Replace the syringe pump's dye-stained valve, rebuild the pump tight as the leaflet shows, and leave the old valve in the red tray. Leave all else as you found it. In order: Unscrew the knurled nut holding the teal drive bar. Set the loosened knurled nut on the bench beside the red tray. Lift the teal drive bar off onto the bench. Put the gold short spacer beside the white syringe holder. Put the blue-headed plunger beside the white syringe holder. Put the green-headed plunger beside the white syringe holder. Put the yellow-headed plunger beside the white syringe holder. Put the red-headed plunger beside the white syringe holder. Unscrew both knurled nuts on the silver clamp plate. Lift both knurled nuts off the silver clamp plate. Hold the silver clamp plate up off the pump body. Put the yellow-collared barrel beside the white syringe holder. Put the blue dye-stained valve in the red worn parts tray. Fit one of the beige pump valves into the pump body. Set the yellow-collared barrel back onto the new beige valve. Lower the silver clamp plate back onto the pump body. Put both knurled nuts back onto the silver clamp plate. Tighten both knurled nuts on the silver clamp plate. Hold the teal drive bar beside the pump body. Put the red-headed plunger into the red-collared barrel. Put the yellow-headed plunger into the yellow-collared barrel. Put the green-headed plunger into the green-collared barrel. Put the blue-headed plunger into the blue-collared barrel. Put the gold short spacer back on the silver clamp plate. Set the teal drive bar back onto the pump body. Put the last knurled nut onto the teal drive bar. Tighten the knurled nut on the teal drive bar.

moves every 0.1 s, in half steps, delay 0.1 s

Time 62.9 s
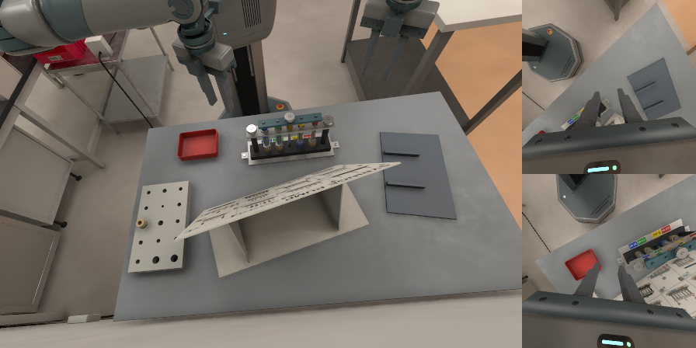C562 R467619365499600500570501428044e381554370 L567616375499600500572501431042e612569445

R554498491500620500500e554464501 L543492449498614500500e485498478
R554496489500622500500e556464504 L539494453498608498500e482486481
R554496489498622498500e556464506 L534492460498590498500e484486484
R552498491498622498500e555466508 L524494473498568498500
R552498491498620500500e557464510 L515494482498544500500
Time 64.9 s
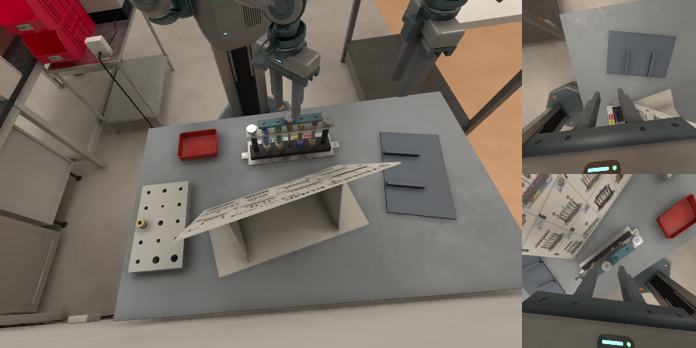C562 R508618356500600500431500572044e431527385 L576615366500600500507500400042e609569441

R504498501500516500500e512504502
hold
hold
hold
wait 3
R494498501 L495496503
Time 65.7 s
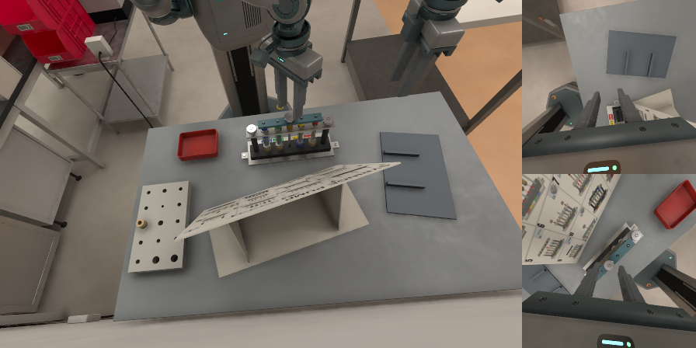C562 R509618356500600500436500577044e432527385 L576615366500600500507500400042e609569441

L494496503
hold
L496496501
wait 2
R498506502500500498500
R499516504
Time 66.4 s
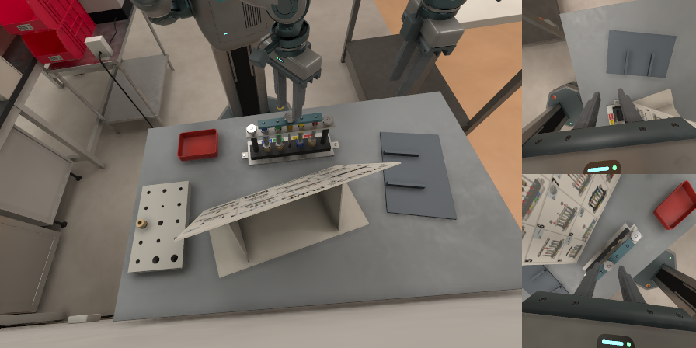C562 R508618356500600500436500577044e431527385 L575615366500600500507500400042e609569441

R497530504
R498538502e505526478
R498532502e502530474
R498520502e497528475
R498508502e498520484
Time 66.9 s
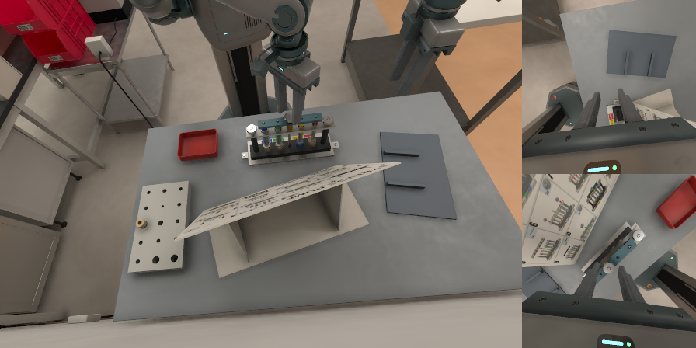C562 R509624356500600500436500577044e431531382 L575615366499600500507500400042e609569441

hold
hold
R498498502500500500460
R498498502500500500460
R498498502500500500460
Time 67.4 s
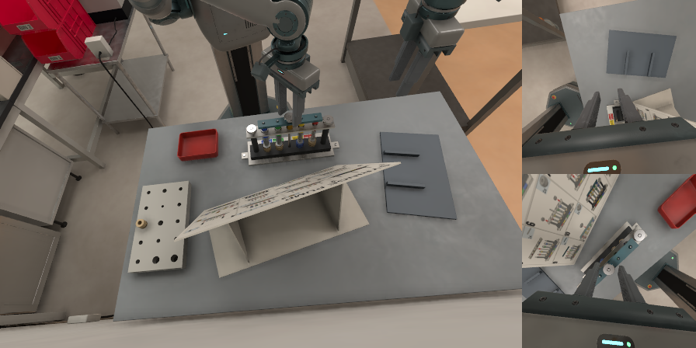C562 R509625356500600500436500577028e431532381 L575615366500600500507500400042e609569441

R498498502500500500490
R498498502500492500490
R498498502500454500490
R498498502500410500500
R498498502500376500500
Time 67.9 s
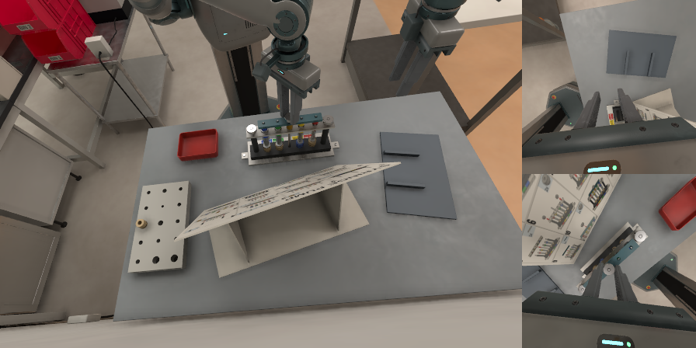C562 R509625356500600500421500562027e430533379 L575615366499600500507500400042e609569441

R498498502500360498500
R498498502500356498500
R498498502500354498500e485550464
R498498502500354498500
R498498502500354498500
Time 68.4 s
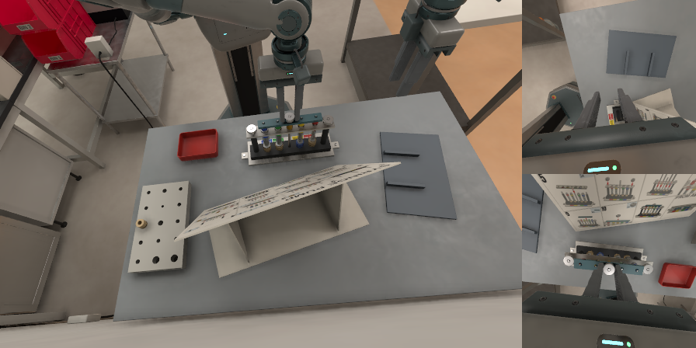C562 R509625356500600500406500466027e426543372 L575615366500600500507500400042e609569441

R498498502500354498500
R498498502500354500500
R498498502500354500500e497544477
R498498502500354500500
R498498502500354500500
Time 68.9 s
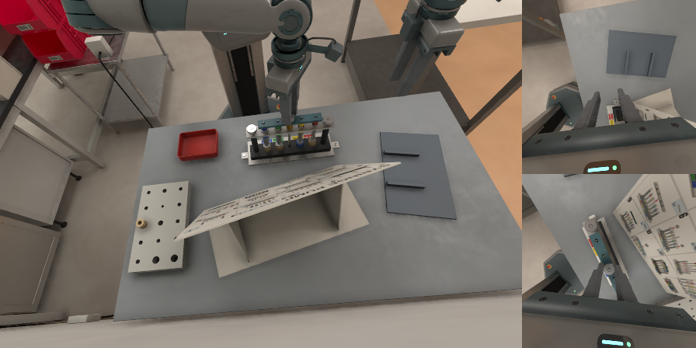C562 R509625356500600500482500402027e424552367 L575615366500600500507500400042e609569441

R498498502500354500500
R498498502500354500500e502540484
R498498502500354500500
R498498502500354500500
R498498502500352500500e504536486
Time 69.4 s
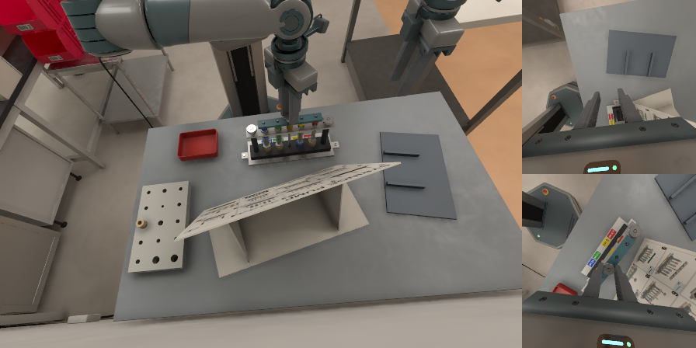C562 R509625356500600500576500435027e423560364 L575615366500600500507500400042e609569441

R498498502500352500500
R498498502500354500500
R498498502500354500500
R498498502500354500500e507532491
R498498502500354500500
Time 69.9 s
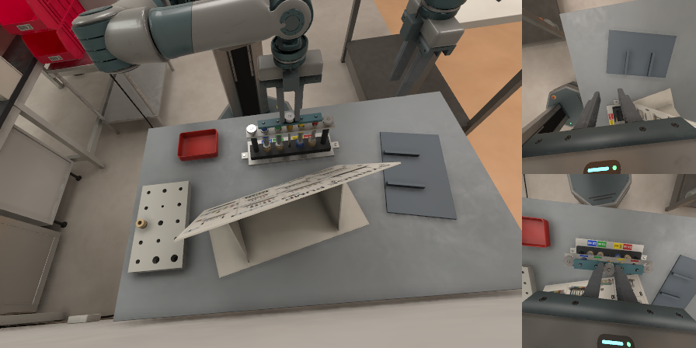C562 R509625356500600500594500533027e424566361 L575615366500600500507500400042e609569441

R498498502500362500500
R498498502500400500500
R498498502500444500500
hold
hold
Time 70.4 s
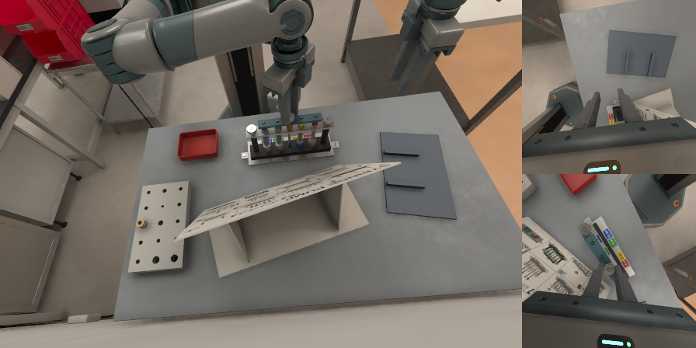C562 R509625356500600500556500583027e424570360 L575615366500600500507500400042e609569441

hold
hold
R498498502500500500510
hold
hold
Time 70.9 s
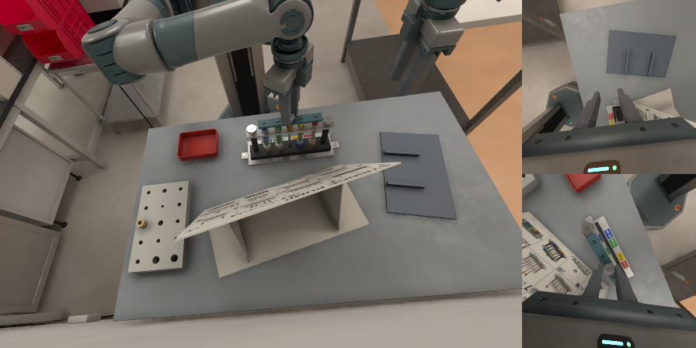C562 R509625356500600500555500583037e424570360 L575615366500600500507500400042e609569441

hold
R496498501500524500500
R496498501500568500500e499484504
R498498502500610500500
R498498502500634500500
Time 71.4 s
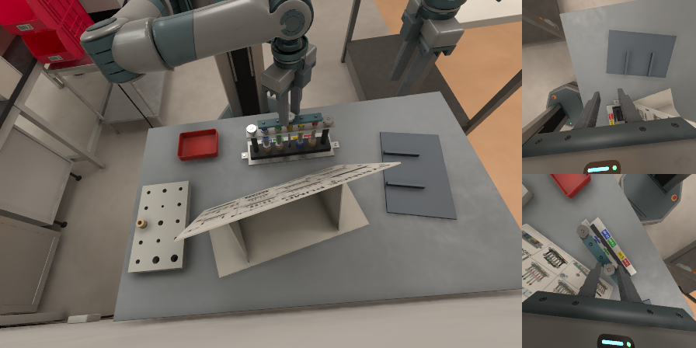C562 R509625356500600500577500563037e424568361 L575615366500600500507500400042e609569441

R498498502500642500500
R498498502500646500500e501476508
R498498502500646500500
R498498502500646500500
R498498502500646500500e500468512
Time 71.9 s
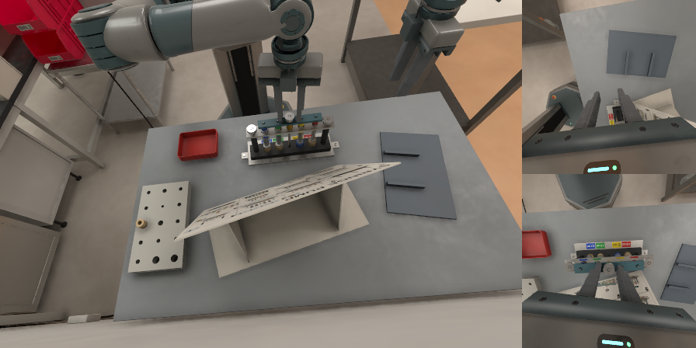C562 R509625356500600500594500467037e424562363 L575615366500600500507500400042e609569441

R498498502500646500500
R498496502500646500500
R498496502500646500500
R498498502500646498500e502466514
R498498502500648500500
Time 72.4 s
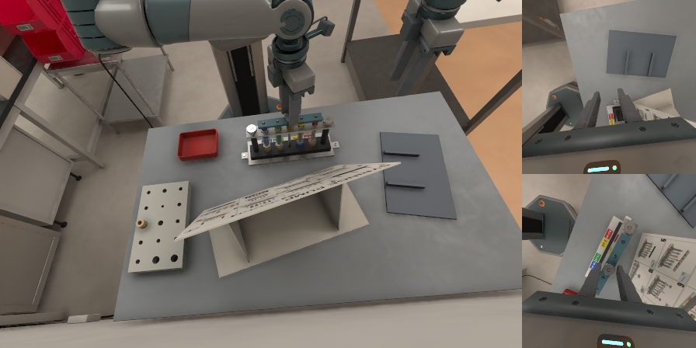C562 R509625356500600500508500400037e424555366 L575615366500600500507500400042e609569441

R498498502500646500500
R498498502500646500500
R496498501498646500500
R496498501500646500500e509460523
R498498502500646500500
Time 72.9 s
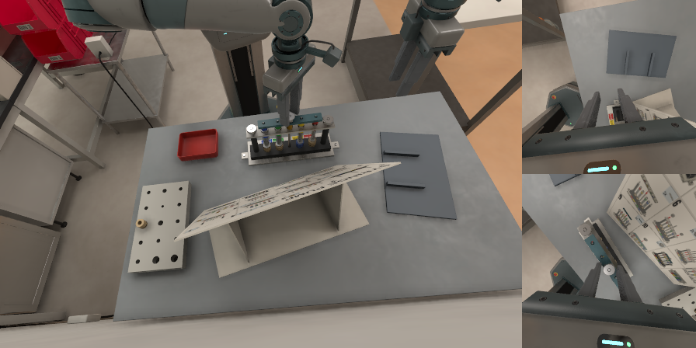C562 R508625356500600500418500443037e425547370 L575615366500600500507500400042e609569441

R498496502500646500500
R498498502500646500500
R498498502500646500500
R498498500500646500500e522456533
R498498502500646500500
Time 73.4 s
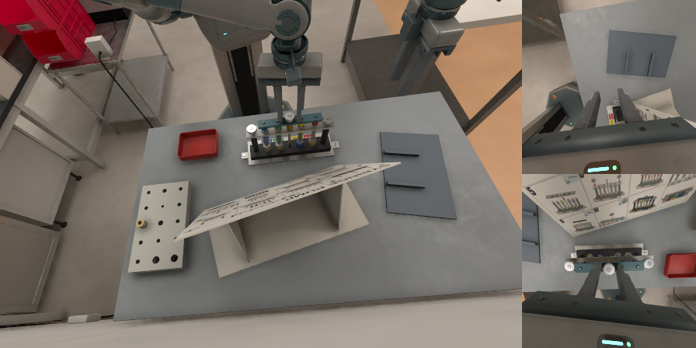C562 R509625356500600501405500532037e428538376 L575615366500600500507500400042e609569441

R498496502500622500500
R496496501500578500500
hold
hold
R498498500500502500463
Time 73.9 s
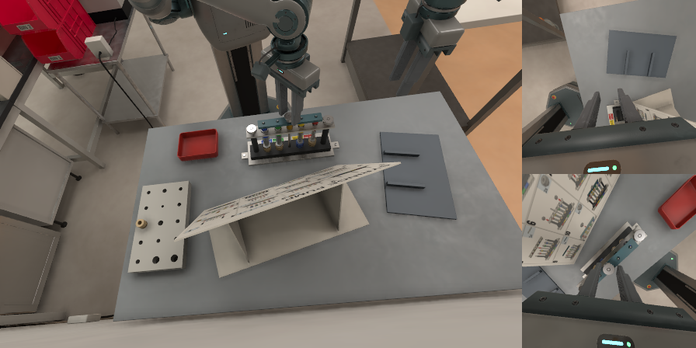C562 R509625356500600501436500577037e430532380 L575615366500600500507500400042e609569441

hold
hold
hold
R498498502500476500500
R498498502498432500500
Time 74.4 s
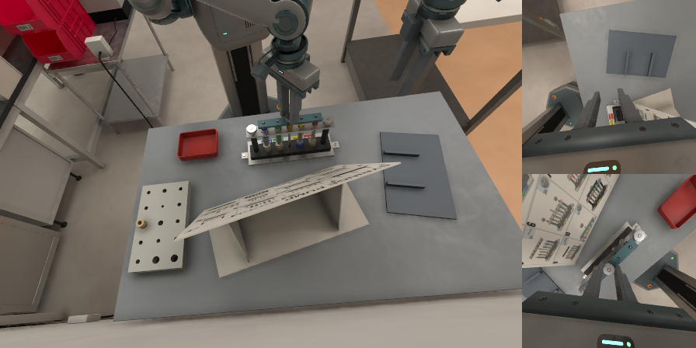C562 R509625356500600500434500575026e430532380 L575615366500600500507500400042e609569441

R498498502498390500500
R498498502500366500500
R498498502500358500500
R498498502500356498500e487552464
R497498504500354500500
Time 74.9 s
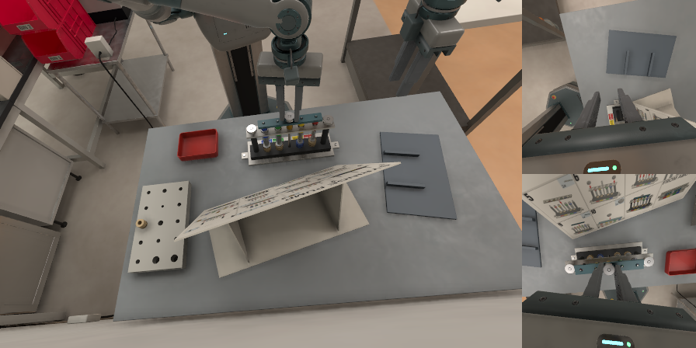C562 R509625356500600500400500497026e426541374 L575615366500600500507500400042e609569441

R497498504500354500500
R497498504500354500500
R497498504502354500500e496548473
R498498502502354500500
R498498502502354500500
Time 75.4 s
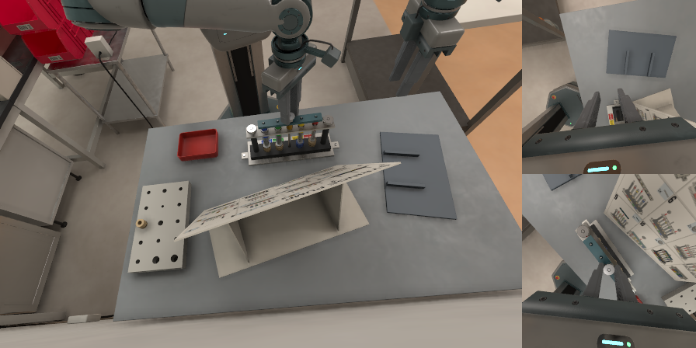C562 R509625356500600500462500408026e424549368 L575615366500600500507500400042e609569441

R498498502500352500500
R498498502500352498500e499542482
R498498502500354498500
R498498502500354500500
R498498502500354500500
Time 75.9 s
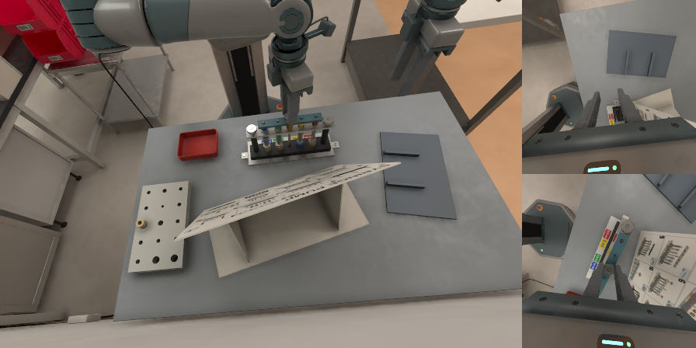C562 R509625356500600500561500421026e424558365 L575615366500600500507500400042e609569441

R498498502500354500500e504536486
R498498502500354500500
R498498502500354500500
R498498502500354500500
R498498502500354500500e505530491
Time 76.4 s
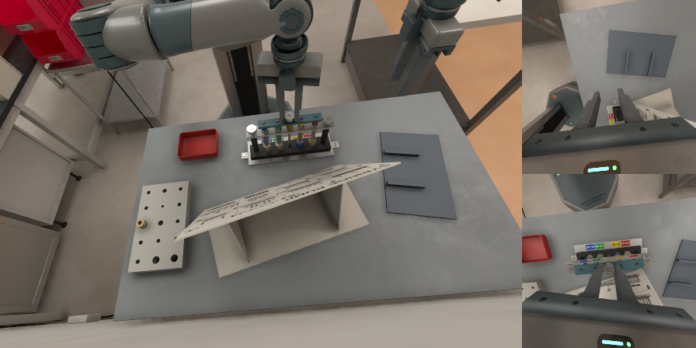C562 R509625357500600500600500502026e424565362 L575615366500600500507500400042e609569441

R498498502500354500500
R498498502500352500500
R498498502500378500500
R498498502500422500500
hold
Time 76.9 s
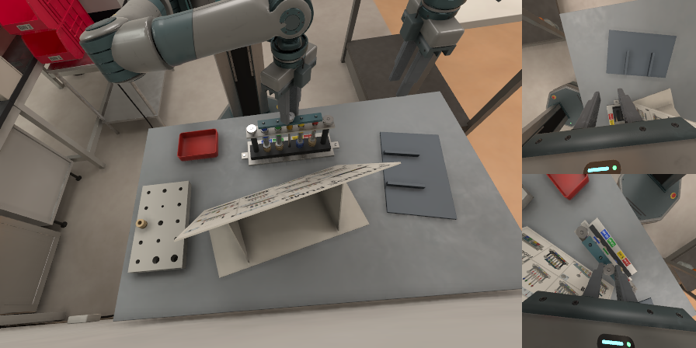C562 R509625356500600500559500580026e424570360 L575615366500600500507500400042e609569441

hold
hold
hold
R498498502500500500510
hold
hold
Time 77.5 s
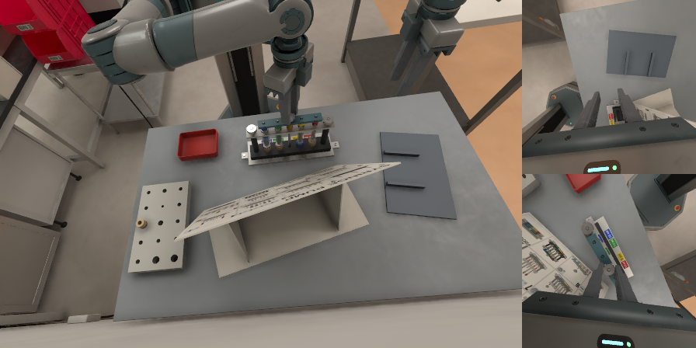C562 R509625356500600500555500583036e424570360 L575615366500600500507500400042e609569441

hold
R498498502500508500500
R498498502500546500500
R498498502500590500500e499482506
R498498502500624500500
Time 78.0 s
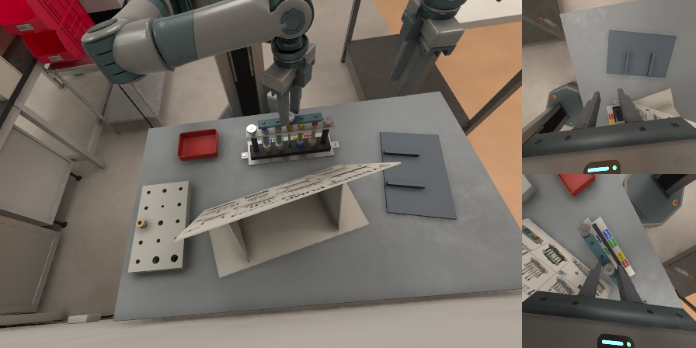C562 R509625357500600501571500570036e424569361 L575615366500600500507500400042e609569441

R496498501500640500500
R498498502500644500500
R498498502500646500500
R498498500500646500500e499470510
R498498502500646500500
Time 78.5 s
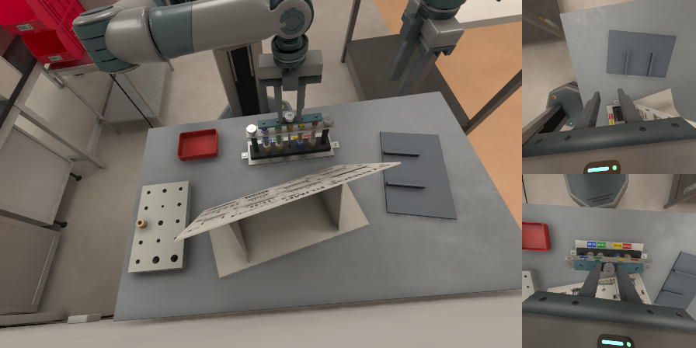C562 R509625356500600500594500466036e424563363 L575615366500600500507500400042e609569441

R498498502500646500500
R498498502500646500500
R498498502500646500500
R498498502500646500500e502466514
R498498502500646500500
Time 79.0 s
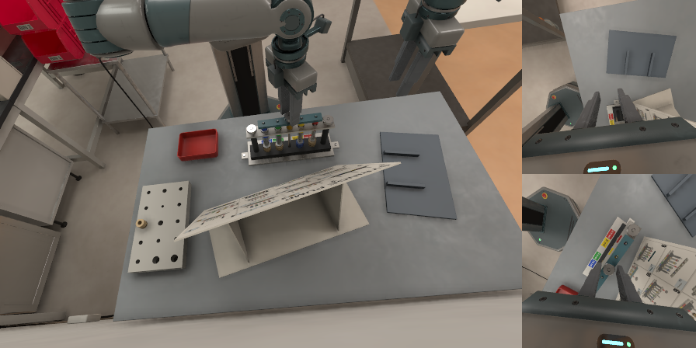C562 R509625356500600500519500402036e424556365 L575615366500600500507500400042e609569441

R496498501500646500500
R498498502500646500500
R498498502500648500500e509464519
R498496502500646500500
R498496502498646500500
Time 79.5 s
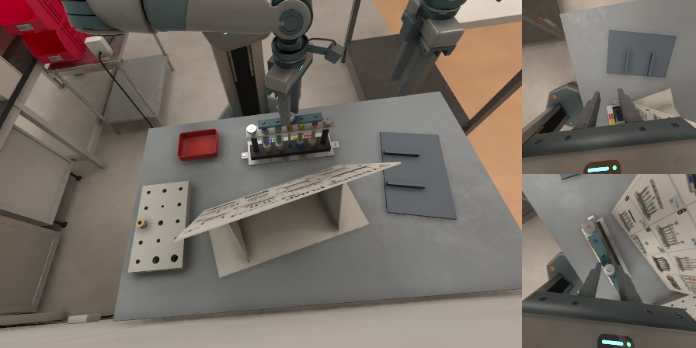C562 R509625357500600501424500435036e425548369 L575615366500600500507500400042e609569441

R498496502498646500500
R496498501500646500500e514458528
R496498501500646500500
R498498500500646500500
R498498500500646500500
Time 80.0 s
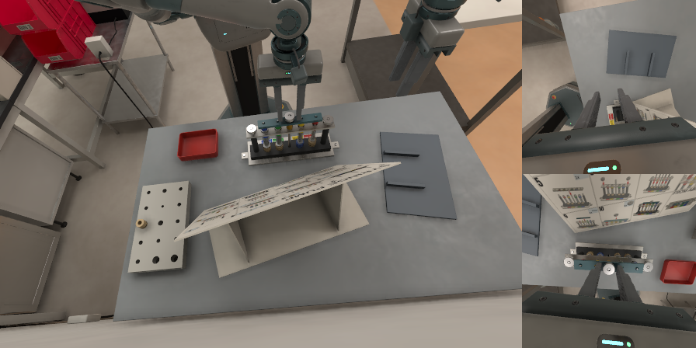C562 R509625356500600500405500532036e427539375 L575615366500600500507500400042e609569441

R498498500500640500500
R496498501500600500500
R496498501500556500500
R498498502
R498498502500506500464
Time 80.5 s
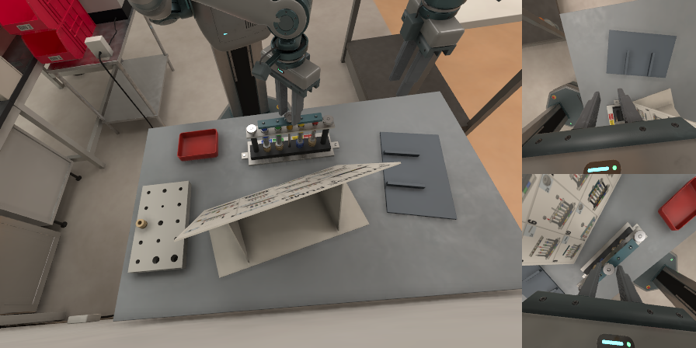C562 R509625356500600500436500577036e430533380 L575615366500600500507500400042e609569441

hold
hold
hold
R498498502500492500500
R498498502500454500500
R498498502500408500500
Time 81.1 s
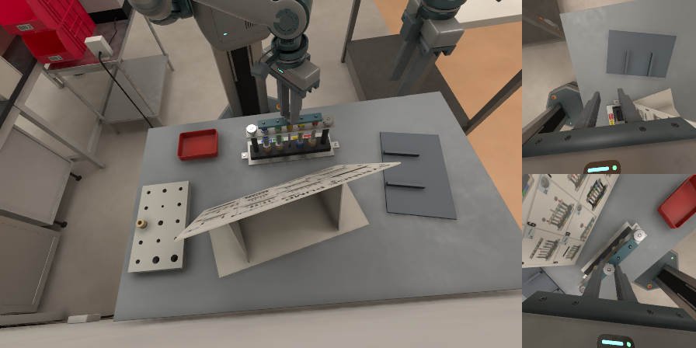C562 R509625356500600500434500575027e429534379 L575615366500600500507500400042e609569441

R498498502500374500500e487542466
R498498502500360500500
R498498502500356498500
R498498502500356498500
R498498502500354498500
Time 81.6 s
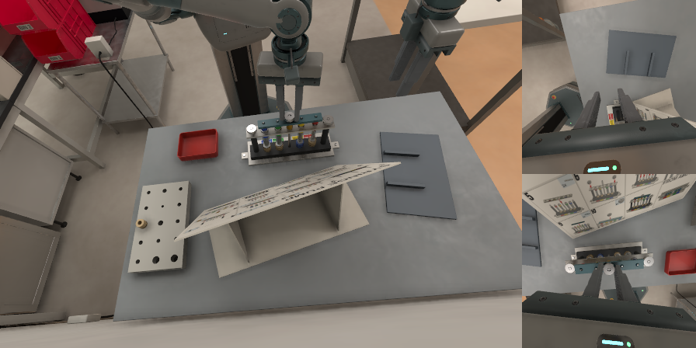C562 R509625356500600500400500496027e426542373 L575615366500600500507500400042e609569441

R498498502500354498500e492548473
R498498502500354498500
R498498502500354498500
R498498502500354498500
R498498502500354500500e499542480
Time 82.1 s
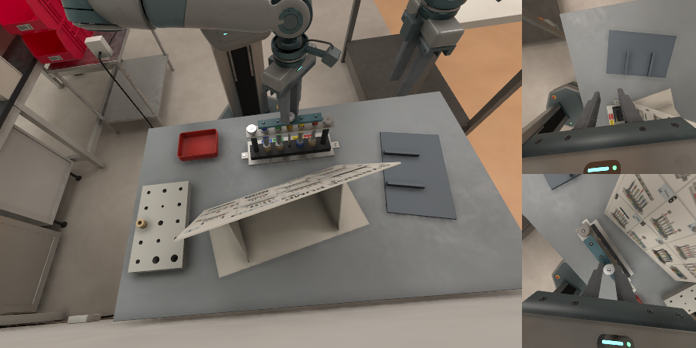C562 R509625356500600500453500412027e424551367 L575615366500600500507500400042e609569441

R498498502500354500500
R498498502500354500500
R498498502500354500500
R498498502500354500500e504538484
R498498502500354500500
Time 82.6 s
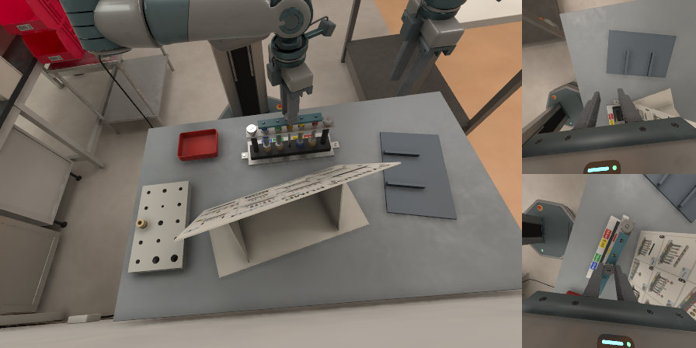C562 R509624356500600500561500421027e424559364 L575615366500600500507500400042e609569441

R498498502500354500500
R498498502500354500500
R498498502500352500500e505532491
R498498502500352500500
R498498502500354500500
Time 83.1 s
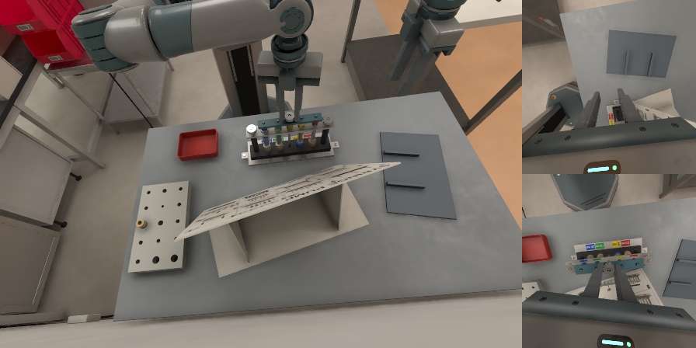C562 R509624356500600500599500513027e424565362 L575615366500600500507500400042e609569441

R498498502500354500500
R498498502500362500500e507526493
R498498502500400500500
R498498502500444500500
hold
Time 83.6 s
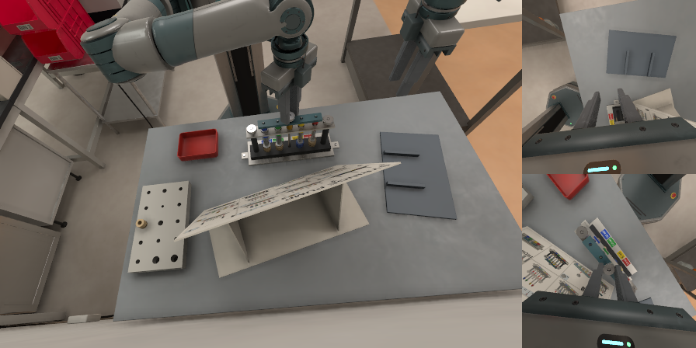C562 R509624356500600500557500582027e424570361 L575615366500600500507500400042e609569441

hold
hold
hold
R498498502500500500510
R498498502500500500509
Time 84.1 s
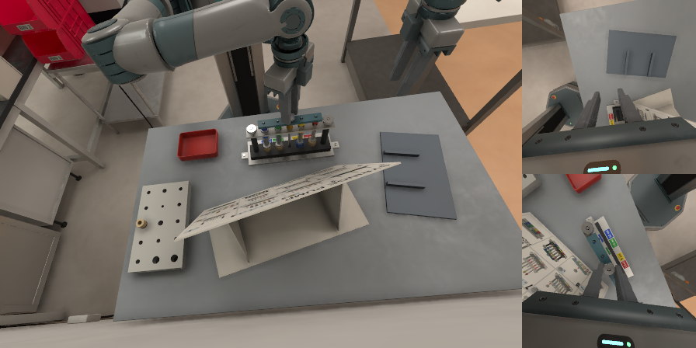C562 R509624356500600500555500583035e424570360 L575615366500600500507500400042e609569441

hold
hold
R498498502500524500500
R498498502500570500500
R498498502500610500500
R496498501500634500500e497476508
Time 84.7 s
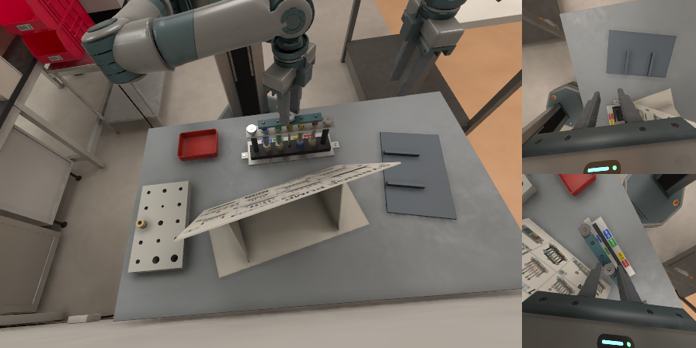C562 R509624356500600500578500563036e425568361 L575615366500600500507500400042e609569441

R496498501500642500500
R496498501500646500500
R498496502500646500500
R498498502500646500500
R498498502500646500500e501470510
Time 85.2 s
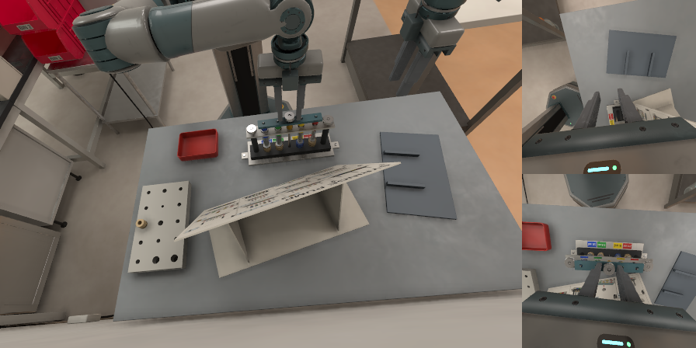C562 R509624356500600500594500467036e424563363 L575615366500600500507500400042e609569441

R498498502500646500500
R498498502500646500500
R498498502500646500500
R498498502500646500500e502466514
R498498502498646500500
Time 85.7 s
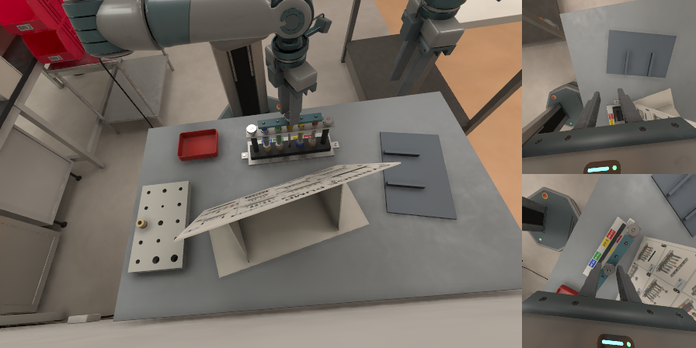C562 R509624356500600501529501404036e424556365 L575615366500600500507500400042e609569441

R498498502498646500500
R498498502500646500500
R498498502500648498500e507464519
R496498501500648500500
R496496501500646500500
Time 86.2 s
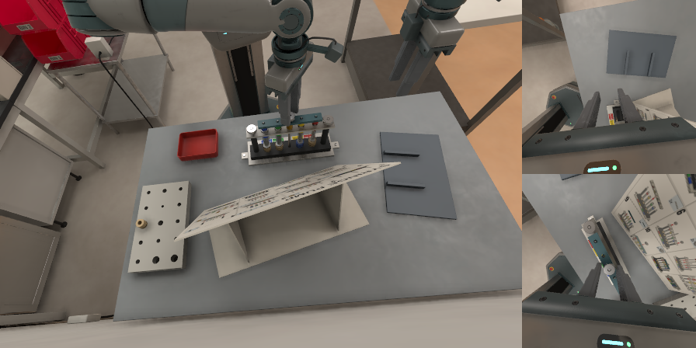C562 R509625356500600500431500427036e425547369 L575615366500600500507500400042e609569441

R498496502500646500500
R498496502500646500500e516458528
R498498502500646500500
R498498502500646500500
R498498502500646500500
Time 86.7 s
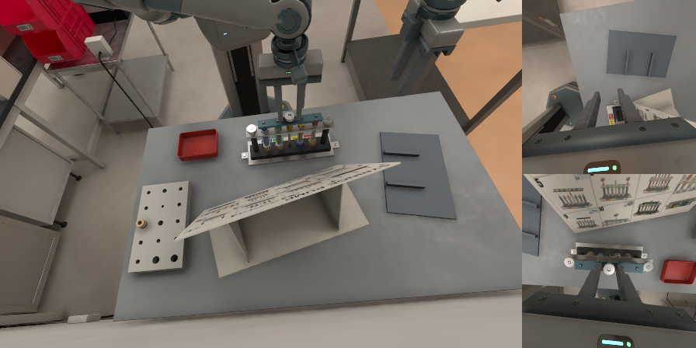C562 R509624357500600501405500533036e427538375 L575615366500600500507500400042e609569441

R498498500500622500500
R496498499500578500500
hold
hold
R498498502500502500464
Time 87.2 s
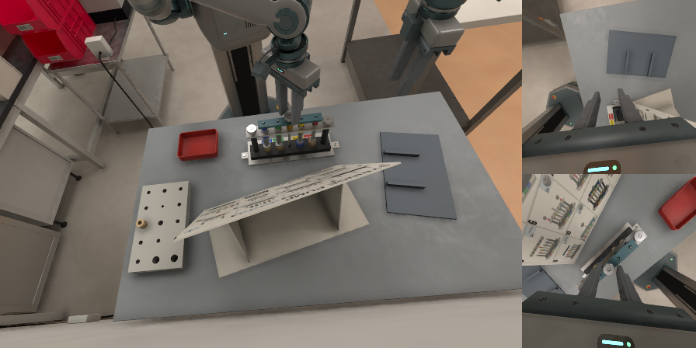C562 R509624356500600501436500577036e429533379 L575615366500600500507500400042e609569441

hold
hold
hold
R498498502500474500500
R498498502498430500500
